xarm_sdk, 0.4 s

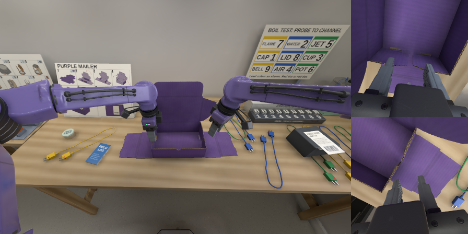R 489 -167 110, 7 12 -99, 66 -75 -4, 32. L 500 99 83, 1 0 -100, -100 -2 -1, 56. Base. Head 0 43. Camera 129 0 522, 73 0 -68, 0 -100 0
right.set_servo_cartesian([489.3, -167.0, 110.2, -177.7, -7.4, 41.4])
right.set_gripper_position(285)
left.set_servo_cartesian([500.3, 98.5, 82.5, -179.2, -0.2, -88.8])
left.set_gripper_position(507)
base.move(0.0, 0.0, 0.0)
head.move(0.0, 42.9)

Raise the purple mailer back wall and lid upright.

right.set_servo_cartesian([494.9, -257.3, 104.4, -178.9, -3.6, 21.2])
right.set_gripper_position(177)
left.set_servo_cartesian([503.8, 99.4, 71.6, -180.1, -0.1, -88.8])
left.set_gripper_position(520)
